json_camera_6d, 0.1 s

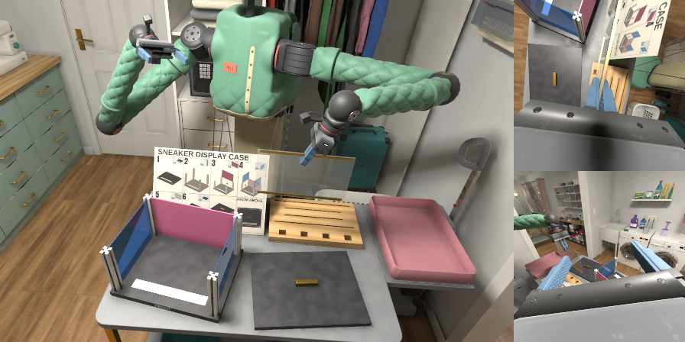R -280 -349 1061, 57 57 -59, -78 15 -61, 110. L 146 -33 1044, -46 69 56, 8 -59 80, 4. Base. Camera 1767, 5 -80 -59
{"right": {"position": [-0.280, -0.349, 1.061], "rotation": [0.258, -0.811, -0.525, -0.779, 0.147, -0.610], "gripper": 0.110}, "left": {"position": [0.146, -0.033, 1.044], "rotation": [-0.885, -0.414, -0.211, 0.084, -0.590, 0.803], "gripper": 0.004}, "base": [0.000, 0.000, 0.000]}

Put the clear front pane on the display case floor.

{"right": {"position": [-0.281, -0.349, 1.061], "rotation": [0.258, -0.811, -0.524, -0.779, 0.147, -0.610], "gripper": 0.110}, "left": {"position": [0.099, -0.026, 1.009], "rotation": [-0.883, -0.428, -0.193, 0.110, -0.588, 0.801], "gripper": 0.000}, "base": [0.000, 0.000, 0.000]}
